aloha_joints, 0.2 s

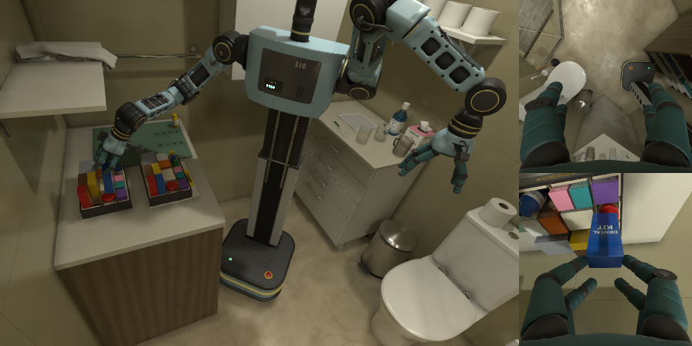R joints -5 41 6 103 14 -78 -35, 469 -513 207, 37 -43 -82, 77 64 1, 42, tips 18 -30 131, 19 29 131, -19 21 129, -19 -21 130. L joints 147 -14 119 115 -141 -65 16, 326 464 461, 0 0 -100, 0 -100 0, 112, tips 19 66 131, 19 -66 131, -19 -66 131, -19 66 131. Torso joints 922. Base. Camera 1005 190 863, -75 -19 -64, -35 93 13
[2.566, -0.237, 2.071, 2.006, -2.458, -1.134, 0.272, 1.00, 0.019, 0.066, 0.131, 0.019, -0.066, 0.131, -0.019, -0.066, 0.131, -0.019, 0.066, 0.131, -0.081, 0.711, 0.111, 1.791, 0.244, -1.357, -0.618, 0.38, 0.018, -0.030, 0.131, 0.019, 0.029, 0.131, -0.019, 0.021, 0.129, -0.019, -0.021, 0.130, 0.922, 0.000, 0.000, 0.000]

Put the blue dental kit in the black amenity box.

[2.567, -0.237, 2.071, 2.007, -2.458, -1.134, 0.271, 1.00, 0.019, 0.066, 0.131, 0.019, -0.066, 0.131, -0.019, -0.066, 0.131, -0.019, 0.066, 0.131, 0.117, 0.732, 0.011, 1.538, 0.353, -1.250, -0.796, 0.24, 0.018, -0.020, 0.129, 0.019, 0.014, 0.128, -0.019, 0.016, 0.129, -0.019, -0.016, 0.129, 0.922, 0.000, 0.000, 0.000]
